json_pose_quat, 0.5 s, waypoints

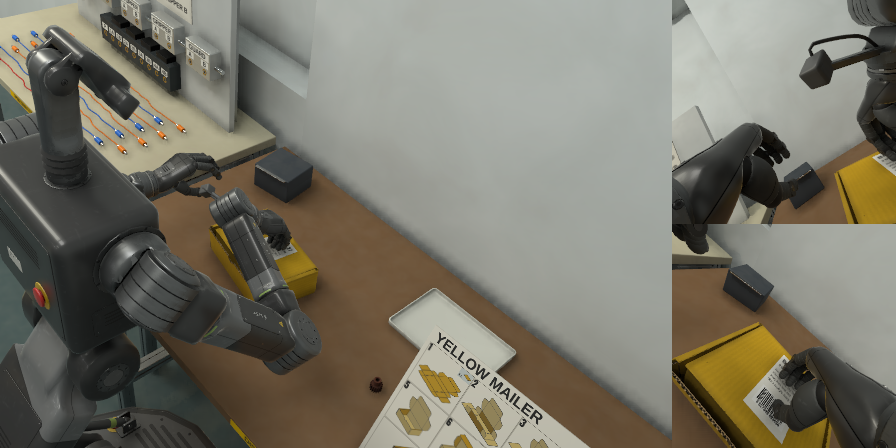R 426 22 85, 5 1 -100, 99 9 5, 30, tips 13 29 123, 21 76 126, 4 71 125, -13 72 121, -27 74 109. L 400 193 173, 78 -14 -61, -61 4 -79, 30, tips 15 -24 124, 21 -69 125, 4 -69 125, -13 -70 122, -27 -71 110. Base. Camera -321 -838 1171, 57 49 -66, 73 -68 12
{"right": {"position": [0.426, 0.022, 0.085], "rotation": [0.015, 0.672, 0.740, 0.023], "gripper": 0.030, "thumb": [0.013, 0.029, 0.123], "index": [0.021, 0.076, 0.126], "middle": [0.004, 0.071, 0.125], "ring": [-0.013, 0.072, 0.121], "little": [-0.027, 0.074, 0.109]}, "left": {"position": [0.400, 0.193, 0.173], "rotation": [0.270, -0.599, 0.669, -0.347], "gripper": 0.030, "thumb": [0.015, -0.024, 0.124], "index": [0.021, -0.069, 0.125], "middle": [0.004, -0.069, 0.125], "ring": [-0.013, -0.070, 0.122], "little": [-0.027, -0.071, 0.110]}, "base": [0.000, 0.000, 0.000]}

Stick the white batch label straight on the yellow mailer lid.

{"right": {"position": [0.416, 0.024, 0.083], "rotation": [0.011, 0.671, 0.741, 0.012], "gripper": 0.039, "thumb": [0.018, 0.014, 0.125], "index": [0.021, 0.066, 0.125], "middle": [0.004, 0.071, 0.126], "little": [-0.027, 0.073, 0.109]}, "left": {"position": [0.401, 0.194, 0.173], "little": [-0.028, -0.071, 0.110]}}
